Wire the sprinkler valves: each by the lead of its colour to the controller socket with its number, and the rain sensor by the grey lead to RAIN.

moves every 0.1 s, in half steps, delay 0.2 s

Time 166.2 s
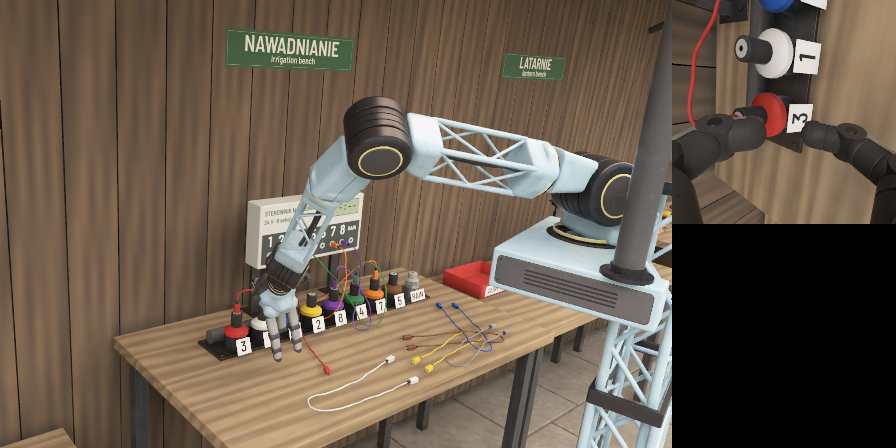C515 R467678642478576561543564436026t500474657i530624657m500523660r470624657e521536538

R528506499466564534500
R529508497466564534500
R528506499467566532500
R528508499469568529500
R525506500470570527500
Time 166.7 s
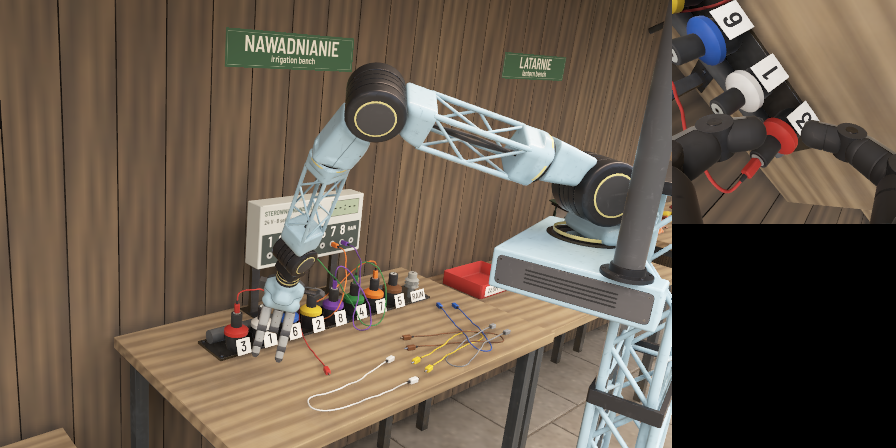C515 R474681641484586548480545413026t500474657i530624657m500523660r470624657e521523558

R525508500471570525500
R526508498472572523500
R526508498473572522500
R525510500472574519500
R525510500474574515500
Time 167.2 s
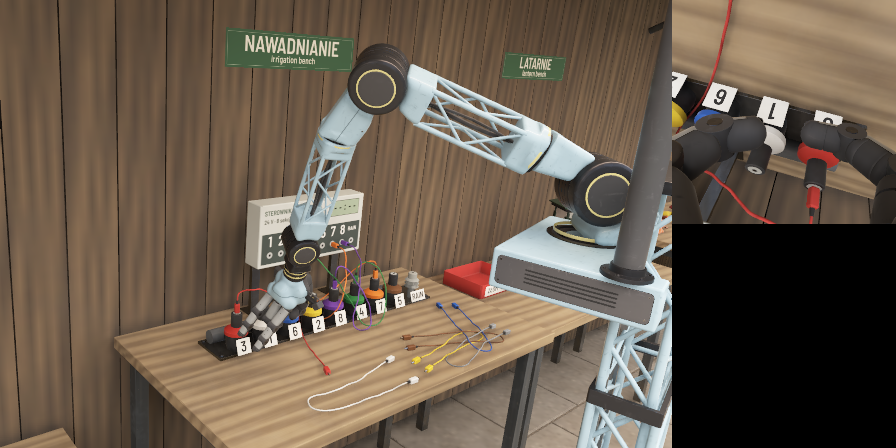C515 R480683640490593535423515438026t500474657i530624657m500523660r470624657e523514580

R523508499475576514500
R524510497476576512500
R525512500476576510500
R525512500478576507500
R525510500479578505500
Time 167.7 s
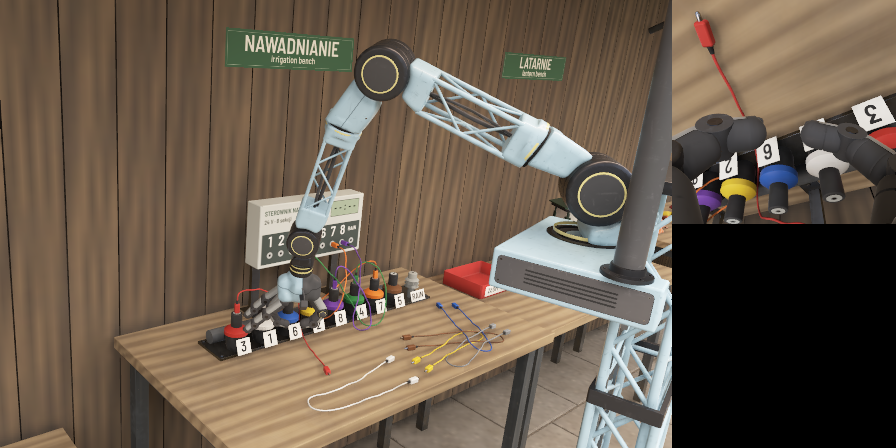C515 R487685640496598519400496499026t500474657i530624657m500523660r470624657e528511600

R524512497480578503500
R525512500480578499500
R523512499481578497500
R523512499483578493500
R526514498484578492500
